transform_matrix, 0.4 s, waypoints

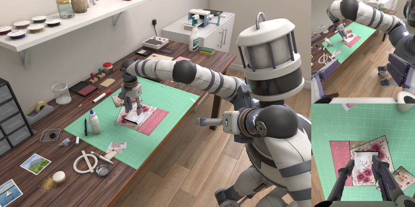R 486 -390 73, 0 0 -100, 74 -68 0, 48. L 273 47 328, 2 -78 -63, -99 7 -12, 120. Camera 542 493 763, -15 -79 -60, -98 20 -3
right matrix: 0.677 0.736 -0.003 0.486 0.736 -0.677 -0.004 -0.390 -0.005 0.000 -1.000 0.073; gripper: 0.048
left matrix: -0.137 -0.990 0.022 0.273 -0.628 0.069 -0.775 0.047 0.766 -0.120 -0.632 0.328; gripper: 0.120

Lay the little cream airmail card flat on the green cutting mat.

right matrix: 0.613 0.774 0.161 0.525 0.739 -0.633 0.231 -0.333 0.281 -0.023 -0.960 0.079
left matrix: -0.375 -0.905 0.201 0.341 -0.676 0.118 -0.728 0.008 0.635 -0.409 -0.656 0.234; gripper: 0.080
